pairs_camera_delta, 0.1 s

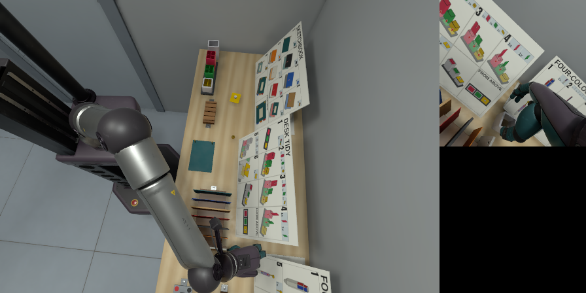R 75 334 652, -2 35 94, 100 -4 4, 63, tips 15 8 124, 23 86 125, 6 86 125, -10 40 66, -22 40 59. Base. Camera 881, 1 -36 -93

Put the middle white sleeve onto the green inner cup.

position x=+9 y=+57 z=+21 rotation rx=+0.0 ry=+0.0 rz=-0.3 grip=-1 thumb thumb_x=+0 thumb_y=+1 thumb_z=+0 index index_x=+0 index_y=+0 index_z=+0 middle middle_x=+0 middle_y=-1 middle_z=+0 ring ring_x=+0 ring_y=+0 ring_z=+0 little little_x=+0 little_y=+0 little_z=-1 | base forward=+0 left=+0 turn_left=+0.0
